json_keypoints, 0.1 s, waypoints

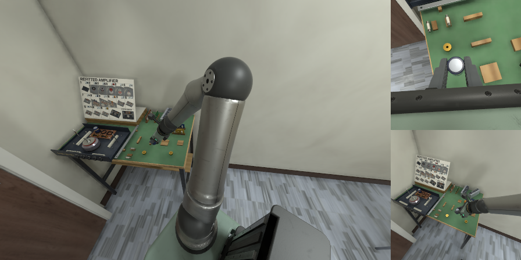R 466 -162 134, 60 22 -77, 34 -94 0, 26. Camera -18 85 688, 43 -57 -70, -80 -60 0
{"arm": {"points": [393.6, -188.7, 226.5, 458.1, -140.5, 134.6, 473.8, -183.7, 134.4]}}

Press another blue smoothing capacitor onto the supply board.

{"arm": {"points": [443.2, -175.9, 242.3, 509.4, -132.5, 150.4, 521.5, -166.2, 150.1]}}
